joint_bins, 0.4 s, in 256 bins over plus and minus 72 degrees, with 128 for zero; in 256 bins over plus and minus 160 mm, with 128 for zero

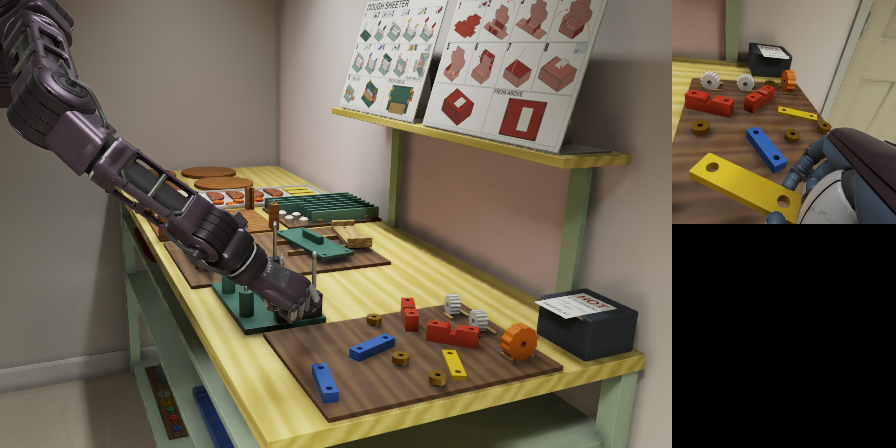R joints -47 60 17 68 133 -12 -17, 263 -605 87, 39 27 -88, 57 -82 0, 10, tips 15 23 91, 15 54 92, 5 37 55, -8 34 50, -18 33 45. Torso joints 872. Base. Camera -346 -1313 486, 68 69 -26, 72 -69 3

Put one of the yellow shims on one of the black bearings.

93 131 161 150 96 127 171 0 128 133 126 129 123 126 128 129 127 128 129 126 128 129 127 127 128 128 128
